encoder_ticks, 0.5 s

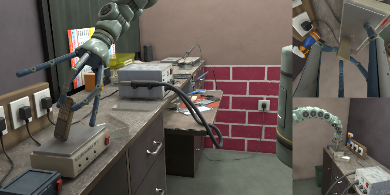R joints -24 23 10 12 45 17 -164, 680 345 160, 24 68 -70, -82 53 23, 42, tips 0 -28 191, 109 -35 186, 18 25 191, -14 19 190, -122 -40 179. Torso joints 145. Camera 239 988 361, 31 -92 -25, -95 -31 -5
1771,2307,2167,2184,2562,2244,182,42,0,-28,191,109,-35,186,18,25,191,-14,19,190,-122,-40,179,145

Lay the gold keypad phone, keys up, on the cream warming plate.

1797,2306,2147,2182,2509,2247,228,28,0,-22,190,109,-36,186,9,20,189,-14,19,190,-123,-40,179,144
